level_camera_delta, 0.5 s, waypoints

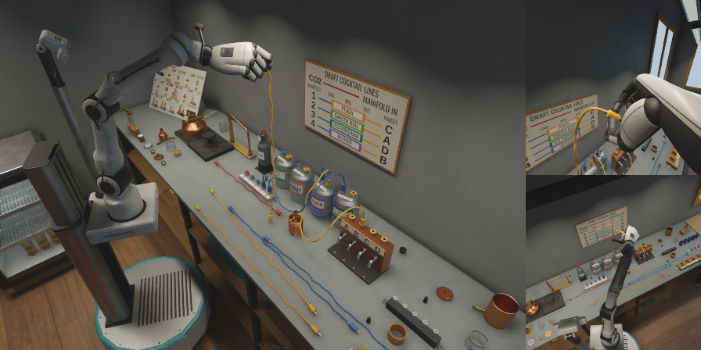R -25 456 1165, 56 71 43, 82 -40 -41, 1, tips 25 50 154, 26 82 156, 9 64 89, -14 62 79, -32 60 72. Base. Camera 2029, -4 61 79, 100 6 0

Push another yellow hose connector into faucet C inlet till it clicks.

R438489407494549509499t504522489i505478487m500500500r500500500l501500500 B500500500
